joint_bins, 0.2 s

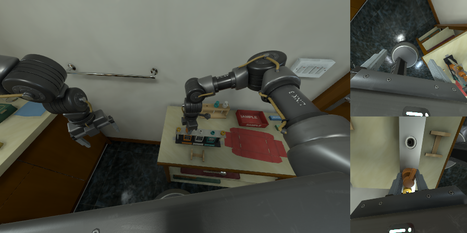R joints 91 18 -113 103 -67 -5 81, 478 -137 952, 0 0 -100, -100 -7 0, 32. L joints 117 39 -118 134 -68 8 -150, 401 260 1103, 0 0 -100, 47 -88 0, 110. Torso joints 853. Camera 126 -10 1542, 61 -8 -79, -13 -99 0

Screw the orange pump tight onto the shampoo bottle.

121 131 140 127 118 124 213 42 128 128 128 128 128 128 128 255 128
